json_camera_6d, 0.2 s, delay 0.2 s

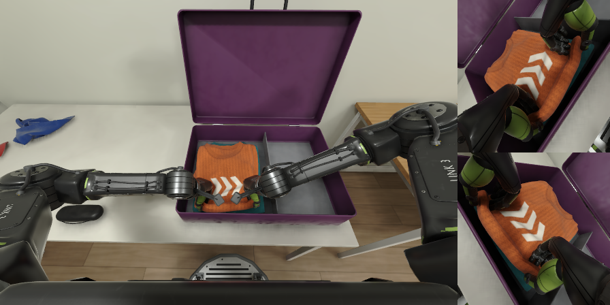R 87 175 627, 11 78 62, -36 -55 76, 23, tips 16 26 124, 21 65 126, 3 64 125, -13 69 123, -29 70 110. L -93 184 624, -11 80 60, -36 53 -77, 19, tips 15 -25 125, 21 -58 124, 4 -61 124, -13 -65 122, -29 -69 111. Base. Head 0 52. Camera 675, 0 -62 -79
{"right": {"position": [0.087, 0.175, 0.627], "rotation": [-0.926, 0.308, -0.218, -0.360, -0.546, 0.757], "gripper": 0.023, "thumb": [0.016, 0.026, 0.124], "index": [0.021, 0.065, 0.126], "middle": [0.003, 0.064, 0.125], "ring": [-0.013, 0.069, 0.123], "little": [-0.029, 0.070, 0.110]}, "left": {"position": [-0.093, 0.184, 0.624], "rotation": [0.928, 0.295, -0.229, -0.358, 0.528, -0.770], "gripper": 0.019, "thumb": [0.015, -0.025, 0.125], "index": [0.021, -0.058, 0.124], "middle": [0.004, -0.061, 0.124], "ring": [-0.013, -0.065, 0.122], "little": [-0.029, -0.069, 0.111]}, "base": [0.000, 0.000, 0.000], "head": [0.001, 0.906]}

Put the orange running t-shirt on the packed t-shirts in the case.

{"right": {"position": [0.087, 0.174, 0.627], "rotation": [-0.926, 0.308, -0.219, -0.361, -0.545, 0.757], "gripper": 0.039, "thumb": [0.015, 0.022, 0.124], "index": [0.021, 0.078, 0.125], "middle": [0.004, 0.075, 0.125], "ring": [-0.012, 0.071, 0.122], "little": [-0.028, 0.074, 0.109]}, "left": {"position": [-0.093, 0.185, 0.627], "rotation": [0.927, 0.296, -0.229, -0.359, 0.526, -0.771], "gripper": 0.045, "thumb": [0.015, -0.021, 0.125], "index": [0.021, -0.083, 0.124], "middle": [0.004, -0.081, 0.125], "ring": [-0.013, -0.076, 0.122], "little": [-0.027, -0.073, 0.110]}, "base": [0.000, 0.000, 0.000], "head": [-0.001, 0.907]}
